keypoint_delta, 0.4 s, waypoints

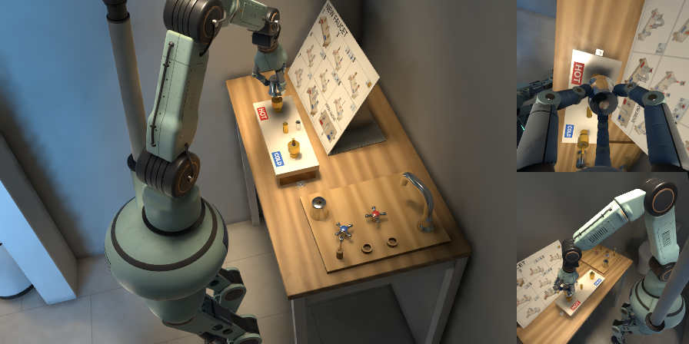R -49 1144 1366, 8 98 15, 100 -7 -6, 38, tips 0 -27 146, 23 13 146, -24 14 146. Base. Camera 1323, -7 75 66, 100 9 0

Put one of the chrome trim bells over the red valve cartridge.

R500538501513500498484502499t500512496i485491493m516491493 B500500500
